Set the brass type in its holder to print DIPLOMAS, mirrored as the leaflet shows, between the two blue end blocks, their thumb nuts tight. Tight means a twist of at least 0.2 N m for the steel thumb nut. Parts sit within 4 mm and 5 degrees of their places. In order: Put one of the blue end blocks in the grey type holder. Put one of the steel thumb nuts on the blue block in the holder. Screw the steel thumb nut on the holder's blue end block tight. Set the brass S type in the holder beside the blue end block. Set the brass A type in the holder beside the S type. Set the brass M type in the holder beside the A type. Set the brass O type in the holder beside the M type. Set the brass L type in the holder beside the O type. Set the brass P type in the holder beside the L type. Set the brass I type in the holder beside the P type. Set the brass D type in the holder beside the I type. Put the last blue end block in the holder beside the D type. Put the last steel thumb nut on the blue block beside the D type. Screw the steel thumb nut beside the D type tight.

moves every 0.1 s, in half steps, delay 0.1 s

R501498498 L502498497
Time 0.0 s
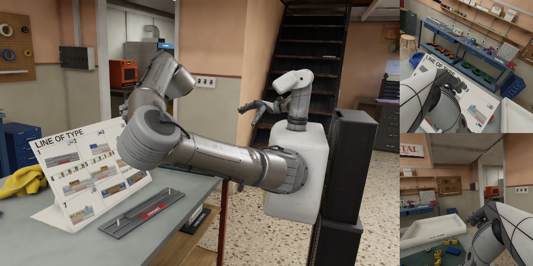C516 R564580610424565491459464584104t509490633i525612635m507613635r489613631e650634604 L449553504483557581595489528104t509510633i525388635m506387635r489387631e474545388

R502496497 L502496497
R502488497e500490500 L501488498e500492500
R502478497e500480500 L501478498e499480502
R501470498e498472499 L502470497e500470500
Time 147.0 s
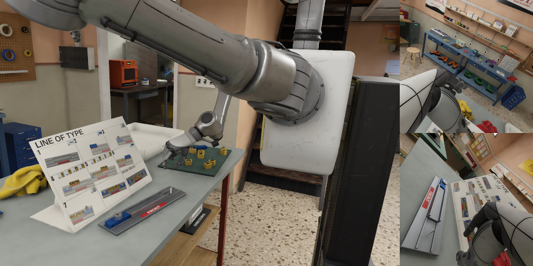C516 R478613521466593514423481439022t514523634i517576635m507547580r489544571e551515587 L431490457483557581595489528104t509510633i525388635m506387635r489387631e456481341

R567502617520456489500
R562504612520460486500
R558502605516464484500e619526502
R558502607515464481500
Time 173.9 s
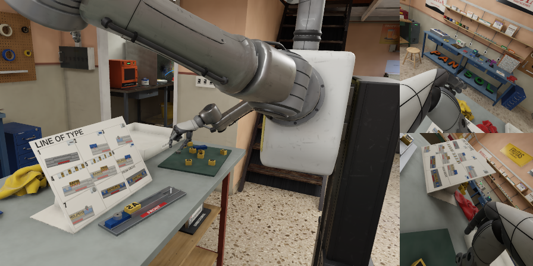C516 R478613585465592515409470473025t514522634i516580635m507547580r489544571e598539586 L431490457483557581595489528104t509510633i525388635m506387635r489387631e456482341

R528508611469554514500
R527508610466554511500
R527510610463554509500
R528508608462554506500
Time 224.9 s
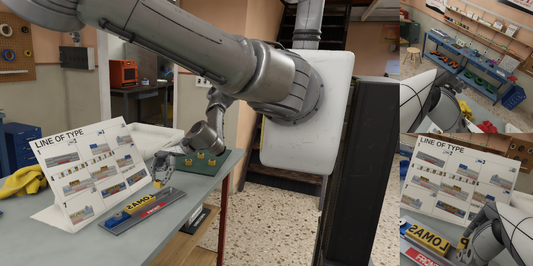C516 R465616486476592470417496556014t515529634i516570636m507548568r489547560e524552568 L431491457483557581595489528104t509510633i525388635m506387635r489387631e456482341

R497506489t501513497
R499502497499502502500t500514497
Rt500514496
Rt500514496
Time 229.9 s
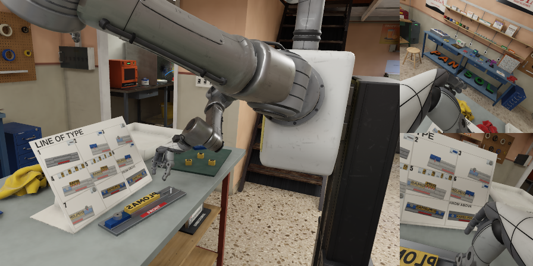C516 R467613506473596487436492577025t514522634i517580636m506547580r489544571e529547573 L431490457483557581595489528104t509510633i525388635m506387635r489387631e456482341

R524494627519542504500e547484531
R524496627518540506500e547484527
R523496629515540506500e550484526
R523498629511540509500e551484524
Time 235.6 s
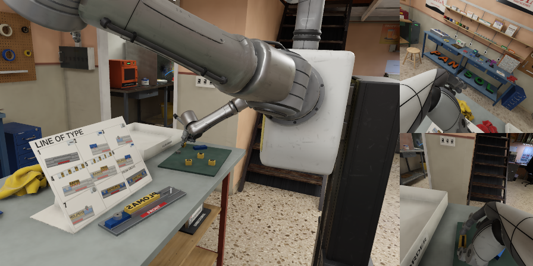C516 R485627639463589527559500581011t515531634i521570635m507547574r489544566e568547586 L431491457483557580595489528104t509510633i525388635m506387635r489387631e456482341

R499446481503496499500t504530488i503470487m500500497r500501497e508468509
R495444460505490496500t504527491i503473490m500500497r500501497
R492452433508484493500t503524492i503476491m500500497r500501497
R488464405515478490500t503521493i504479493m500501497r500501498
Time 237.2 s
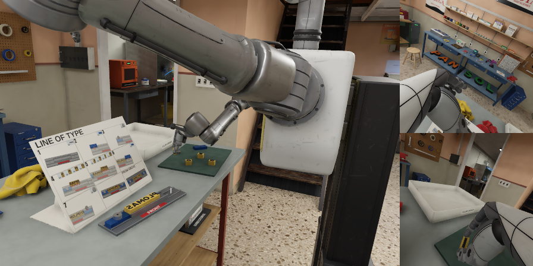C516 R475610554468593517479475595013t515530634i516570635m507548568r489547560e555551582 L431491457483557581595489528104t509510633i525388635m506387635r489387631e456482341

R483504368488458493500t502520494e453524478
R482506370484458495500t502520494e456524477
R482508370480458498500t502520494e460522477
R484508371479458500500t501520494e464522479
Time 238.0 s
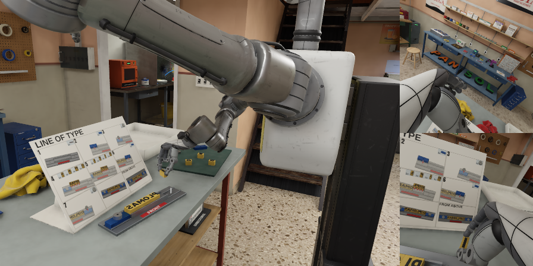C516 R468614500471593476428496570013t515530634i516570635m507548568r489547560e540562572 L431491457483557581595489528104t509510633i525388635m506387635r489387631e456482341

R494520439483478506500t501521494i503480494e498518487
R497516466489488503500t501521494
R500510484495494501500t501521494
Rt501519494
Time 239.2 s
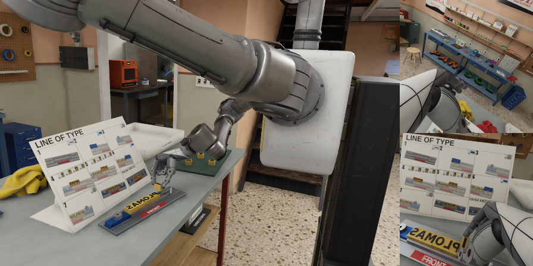C516 R467618488473589463419500559013t515530634i517570635m507548568r489547560e540565570 L431491457483557581595489528104t509510633i525388635m506387635r489387631e456482341

Rt500518495
Rt500518494
Rt500520494i502481494
R503504499t500520494
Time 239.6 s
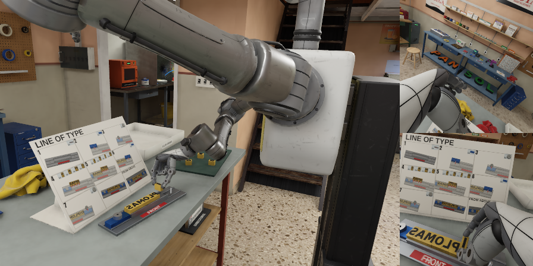C516 R467618488473589463419500559013t515530634i517570635m507548568r489547560e540565570 L431491457483557581595489528104t509510633i525388635m506387635r489387631e456482341

R501510498502502501500t501521493i503480493
R500518500502504501500t500521494
R500524500t500521494
R503526499t500521494
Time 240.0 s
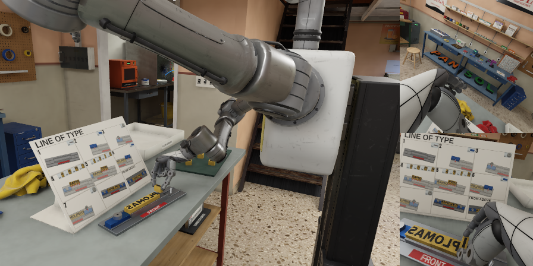C516 R467621488472589464420500560013t515530634i518570635m507548568r489547560e541568569 L431491457483557581595489528104t509510633i525388635m506387635r489387631e456482341

R503524499t500521493
R501516498t500521493
R500510496t501521493
R499504495t501522493i502479492e492500498
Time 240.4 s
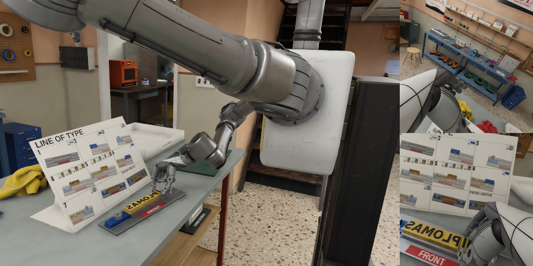C516 R466626488472589464420500560013t515530634i518570635m507548568r489547560e542570568 L431491457483557581595489528104t509510633i525388635m506387635r489387631e456482341

Rt501522493e490498497
R499500497t501523493i503478492
Rt501524492
Rt501524492i504477492
Rt501524492
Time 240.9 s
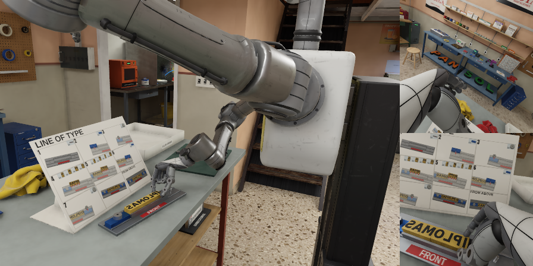C516 R466626487472589464420499560013t515530634i517570635m507548568r489547560e541570568 L431490457483557581595489528104t509510633i525388635m506387635r489387631e456482341

Rt501520494i503481494
Rt500508498i501493498
Rt500499500i500501500
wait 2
Rt500499500i500501500
Rt500498500i500502500
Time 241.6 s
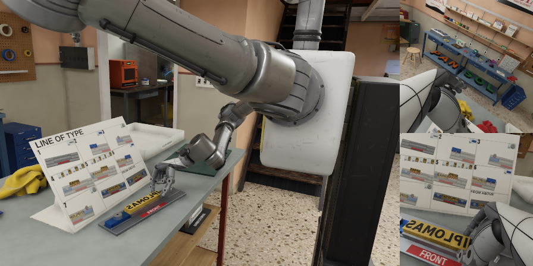C516 R466626487472589464420500560017t515527634i517573635m507548568r489547560e541570567 L431491457483557581595489528104t509510633i525388635m506387635r489387631e456482341

Rt499494500i500506500m500499503r500499503
Ri500506500m500499507r500499505
Rm500498508r500499506
Rt500499500m500499507r500499506
R503490499m500500505r500498505
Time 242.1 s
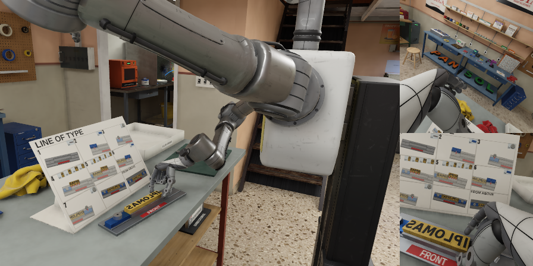C516 R466626487472589464420499560024t514522634i517579635m507546575r489546566e541570567 L431491457483557581595489528104t509510633i525388635m506387635r489387631e456482341

R503480499m500501504r500498504
R505466507503500502500
R508456518509498505500e495470516
R517452539518494508500e506456529
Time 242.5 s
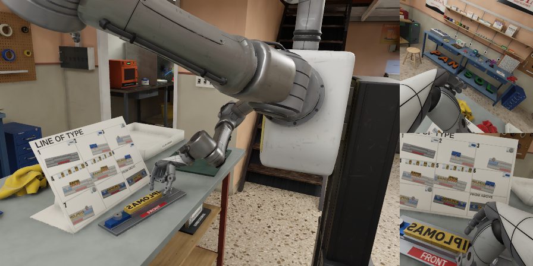C516 R466621488471589465420498560025t514522634i517579635m507547580r489543571e540567569 L431491457483557581595489528104t509510633i525388635m506387635r489387631e456482341

R523456564531490511500e522448538
R533468591541484512500e542438547
R540480611550480510500e560430553
R543488622552478507500e570422552
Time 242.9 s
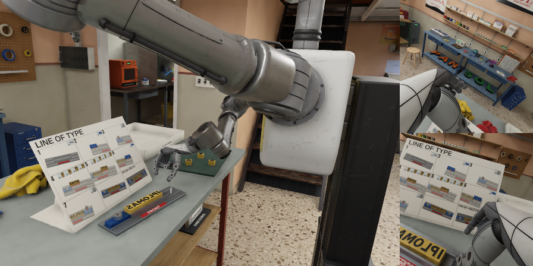C516 R471613504466593485416477550025t514522634i517579635m507547580r489543571e549554579 L431491457483557581595489528104t509510633i525388635m506387635r489387631e456482341

R542494623550476501500e574414547
R541502625548476493500e572410539
R541506625545476486500e570408531
R539510624538476478500e566410522
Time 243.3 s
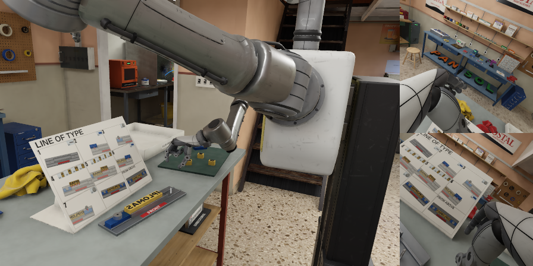C516 R479613532467593513409465523025t514522634i517579635m507547580r489543571e564536588 L431490457483557581595489528104t509510633i525388635m506387635r489387631e456482341

R539516624535476472500e558414515
R538520623529478466500e544426507
R534524617525480464500e530434504
R527526598516482468500e513452501
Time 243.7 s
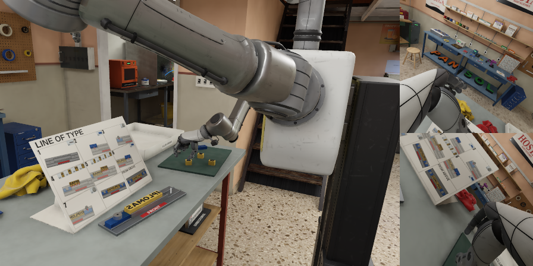C516 R487617559483593532402482500025t514522634i517579635m507547580r489543571e575520590 L431490457483557581595489528104t509510633i525388635m506387635r489387631e456482341

R522528575511486472500
R514520547508492482500
R509514521503496490500
R504506505
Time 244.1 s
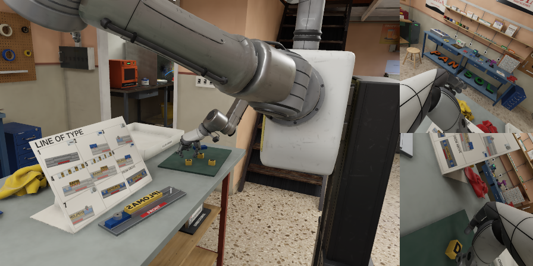C516 R492623574495592538401499490025t514522634i517579635m507547580r489543571e575516590 L431491457483557580595489528104t509510633i525388635m506387635r489387631e456482341

R501502498
hold
R501498498
hold
R503500499
R502506501
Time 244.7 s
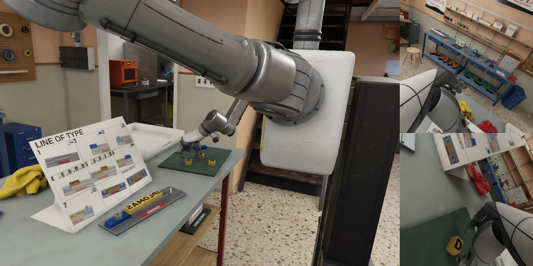C516 R492624575496592538401500489025t514522634i517579635m507547580r489543571e575516590 L431491457483557581595489528104t509510633i525388635m506387635r489387631e456482341

R501514503
R501520503
R502518501
R503514499
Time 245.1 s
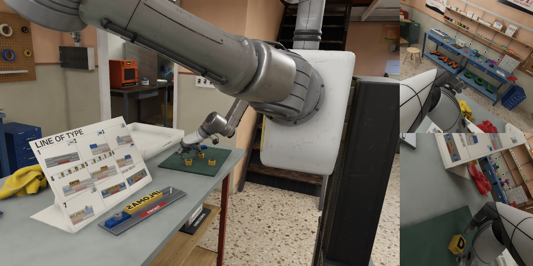C516 R492627575496592538401500490025t514522634i517579635m507547580r489543571e574519590 L431491457483557581595489528104t509510633i525388635m506387635r489387631e456482341

hold
R501500498
hold
hold
hold
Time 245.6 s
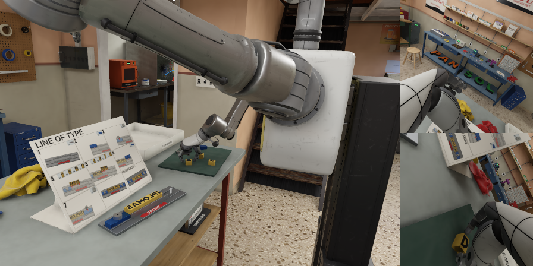C516 R492629576496592538401500490025t514522634i517579635m507547580r489543571e574520590 L431491457483557581595489528104t509510633i525388635m506387635r489387631e456482341

hold
hold
R500496496
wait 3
Rt500503500i499498500
Rt501506500i500495500
Rt502509500i500492500
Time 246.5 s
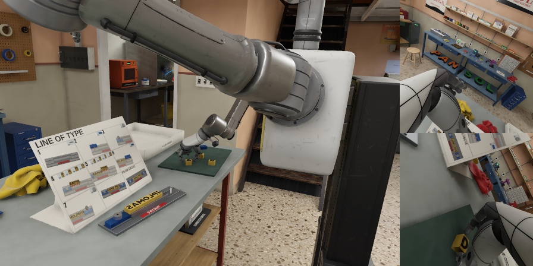C516 R492628575496592538401500490021t514525634i516577635m507547580r489543571e574520590 L431491457483557581595489528104t509510633i525388635m506387635r489387631e456482341

Rt501503500i500496500
Rt500498500i500496500
Rt500503499i500496499
Rt501517495i502483495m500500497r500500498
Rt503530490i504472489r500500497
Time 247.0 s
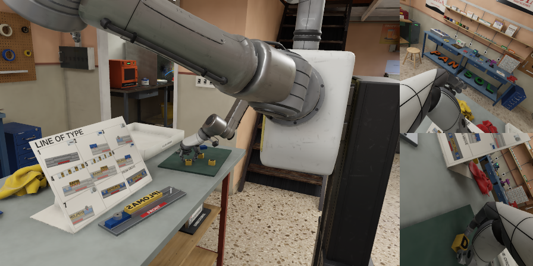C516 R492629575496592538401500490014t515529633i517571635m507547579r489543570e574520590 L431491457483557581595489528104t509510633i525388635m506387635r489387631e456482341

R501494498t503533488i505469487m500500496r500500497
R501486498t503532488i506469487m500500497r500500497
R502474497t503532488m500500497r500500497
R502460497t503532488m500500497r500500497
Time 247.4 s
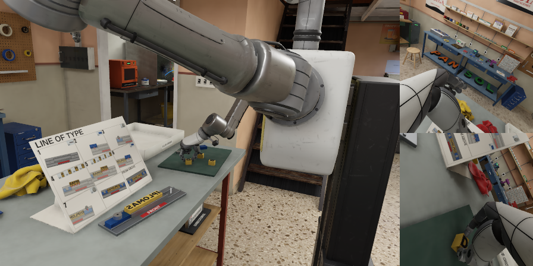C516 R492626575496592538401500490012t515531633i516570635m507547575r489544566e575518590 L431491457483557580595489528104t509510633i525388635m506387635r489387631e456482341

R501450491501494498500t503530489i506471489m500500497r500501497
R498446480500486500500t502528490i505473490m500500497r500501497
R496452467500474500500t502527491i505474491m500500497r500501497e506468497
R492462454497462501500t502525491i504476491m500500497
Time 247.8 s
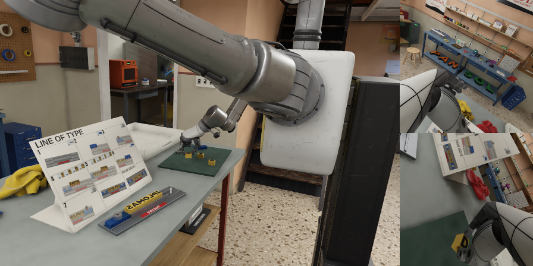C516 R491616572492592538402500479012t515531634i518570635m507547571r489545562e578511590 L431490457483557581595489528104t509510633i525388635m506387635r489387631e456482341

R488472445497454501500t502524492i502477491m500501497r500501498
R486480436498448499500t502523493i502478492
R485486434499446497500t502522493i504479493r500502499
R484488431499444497500t501521493
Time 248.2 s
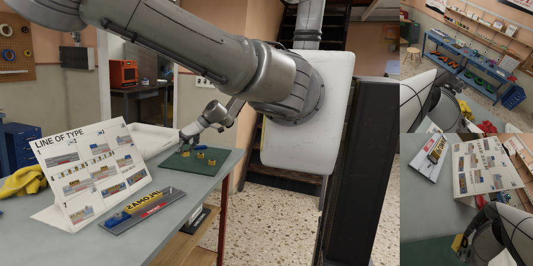C516 R488612559480593532416500446013t515530634i518570635m507548568r489546560e577509589 L431490457483557581595489528104t509510633i525388635m506387635r489387631e456482341

R484488431501442498500t501521494
R484490431501444498500t502521494
R484492431502444497500t502522493
R484494431502444497500t502522493
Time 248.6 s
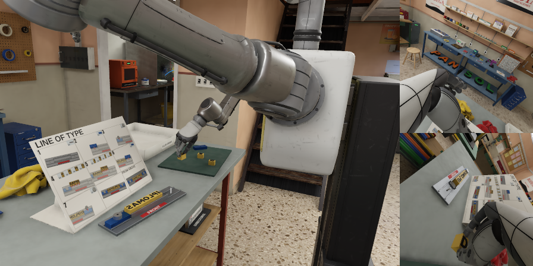C516 R484610545470593523444503417013t515530634i518570635m507548568r489547560e569507589 L431490457483557580595489528104t509510633i525388635m506387635r489387631e456482341

R482494432500442496500t502522493
R482496432501444494500t502522493i502478492
R483496433503444495500t502523493
R483498433502444497500t502523493e417500480
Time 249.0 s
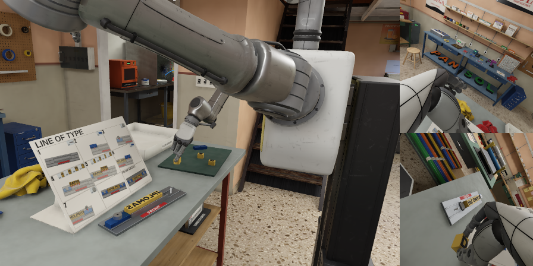C516 R480610530466593511482505402013t515530634i518570635m507548568r489547560e553504586 L431491457483557580595489528104t509510633i525388635m506387635r489387631e456482341

R483500433500444496500t502523492e418508478
R483502433500444496500t502523492e415514472
R481504433499444497500t502522493
R482506434498444496500t502523493
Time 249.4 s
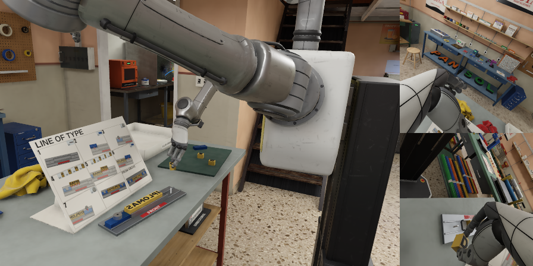C516 R476611516466594497523506403013t515530634i517570635m507548568r489547560e537506581 L431491457483557580595489528104t509510633i525388635m506387635r489387631e456482341

R481506436497444498500t502523493
R481506436497446498500t502523493
R483510437496446500500t502522493
R484512440493448500500t502522493i502479493
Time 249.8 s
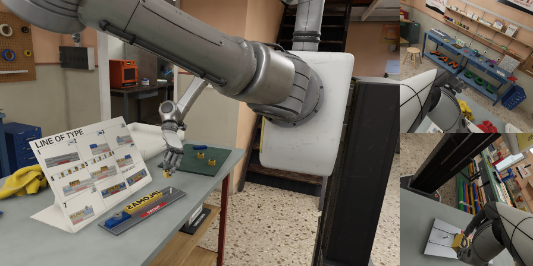C516 R472613502471594481560503420013t515530634i518570635m507548568r489547560e520511572 L431491457483557580595489528104t509510633i525388635m506387635r489387631e456482341

R486516448493456500500t502522493
R489516459495464501500t503522493
R494516471496476502500t502521493i503480493
R497514485497488501500t502520494i503481494
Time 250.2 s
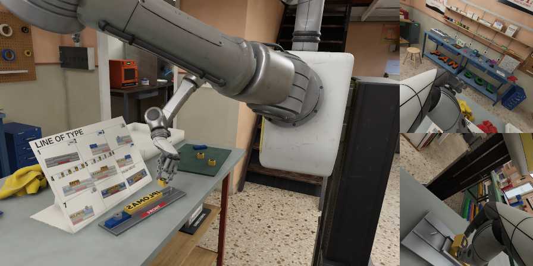C516 R470617492477593470579500439013t515530634i516570635m507548568r489547560e510517565 L431491457483557581595489528104t509510633i525388635m506387635r489387631e456482341

R501508494499494502500t502520494
R503502499t502520494
Rt502520494
Rt502520494
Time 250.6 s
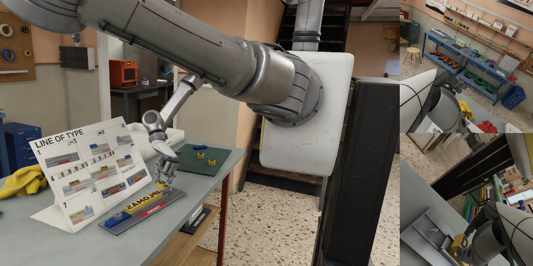C516 R470618492478592469581500441013t515530634i516571635m507548568r489547560e509519564 L431491457483557581595489528104t509510633i525388635m506387635r489387631e456482341

Rt501520494
Rt501519494
Rt501519494
Rt501519494
R503498502t501520494
Rt501521493i503480493
Rt501521493
Rt501521493
R503500499t501522493i504479493
R503504499t501522493
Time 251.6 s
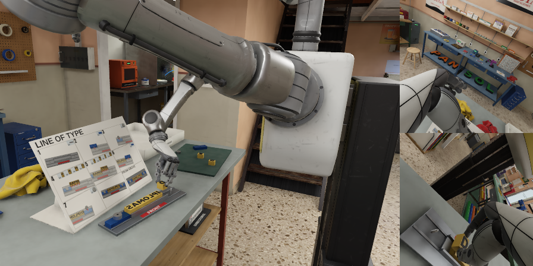C516 R470618492478592469581500441013t515530634i516570635m507548568r489547560e510519564 L431491457483557581595489528104t509510633i525388635m506387635r489387631e456482341

R503510499500498500500t501522493i504478492
R503516499t501522493
R502522501t502523493i503477492
R502524501t502524492
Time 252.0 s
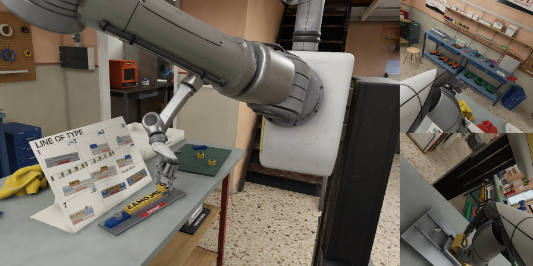C516 R470621492478592469581500442013t515530634i517570635m507548568r489547560e509522563 L431491457483557581595489528104t509510633i525388635m506387635r489387631e456482341

R503522499t502524492
R501516498500500500500t502524492
R500510496t502524492
R500504496t501524492
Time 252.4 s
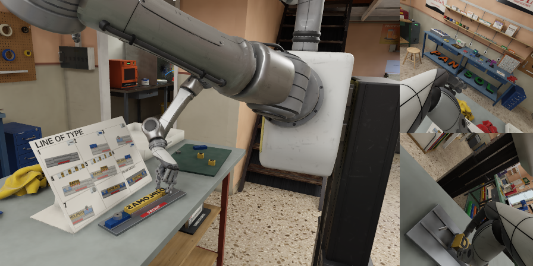C516 R470626492478592469581499442013t515530634i518570635m507548568r489547560e508525562 L431491457483557581595489528104t509510633i525388635m506387635r489387631e456482341

R500500496t501523492i502478492
Rt502523492
Rt502523492
Rt502523493
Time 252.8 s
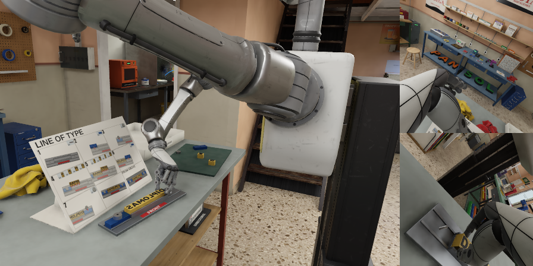C516 R470626492478592469581499442013t515530633i516570635m507548568r489547560e508525562 L431491457483557581595489528104t509510633i525388635m506387635r489387631e456482341

Rt502523493
R500500496t501518495i503482495
Rt500507498i501493498
Rt500500499i500501500
Rt500499500
Ri500501500
Rt500499500
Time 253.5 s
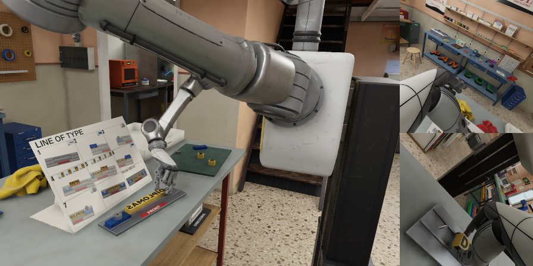C516 R469626491478592469581500442016t515528633i516572635m507548568r489547560e508525562 L431491457483557581595489528104t509510633i525388635m506387635r489387631e456482341

Rt500498500i500502500
Rt499494500i500506500m500499503r500499503
Ri500506500m500499506r500499505
Rm500500506r500499506
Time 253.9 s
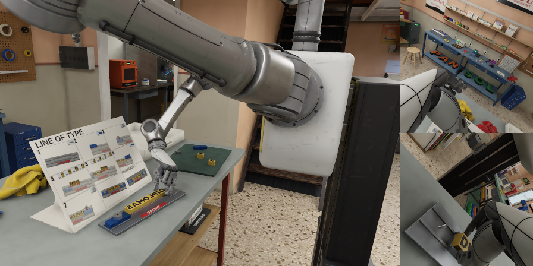C516 R469626491478592469582500442022t514524634i516576635m507548570r489546562e508525562 L431491457483557581595489528104t509510633i525388635m506387635r489387631e456482341

R502498501t500499500m500500507r500499506
R502490501m500500506r500499505
R502482501r500498504
R505470503501502498500m500500502e500474500
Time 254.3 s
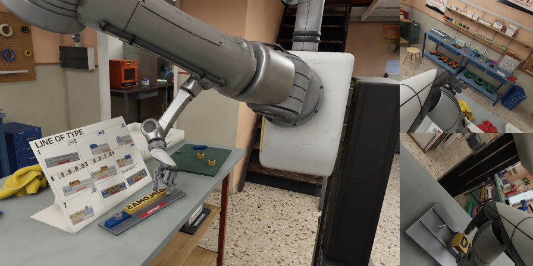C516 R469625491478592469581500442025t514522634i516579635m507547578r489545569e508524562 L431491457483557581595489528104t509510633i525388635m506387635r489387631e456482341

R505458507502506497500 Le497500501
R507456520505516496500m500500501r500500501
R515464534508526493500
R517468551511538493500
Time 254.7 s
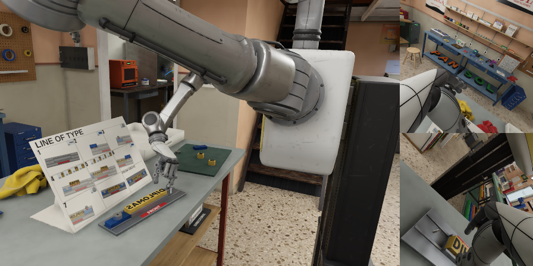C516 R470617494478594473576499435025t514522634i516579635m507547580r489544571e512516566 L431491456483557581595489528104t509510633i525388635m506387635r489387631e456482341

R522482561511548493500
R524488567511554493500
R525492570510556494500e558464536
R524492571510556499500e563468534
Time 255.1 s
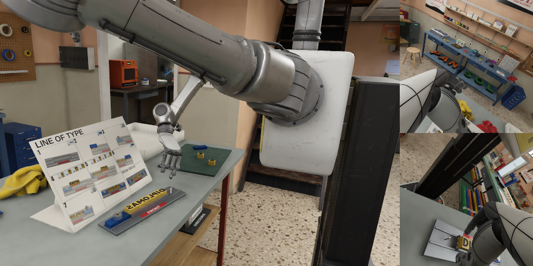C516 R474614508476597489549502413025t514522634i516579635m507547580r489544571e524508574 L431491457483557581595489528104t509510633i525388635m506387635r489387631e456482341

R525492572509556501500
R527494573505558503500
R524494574504558505500
R526496575503558506500
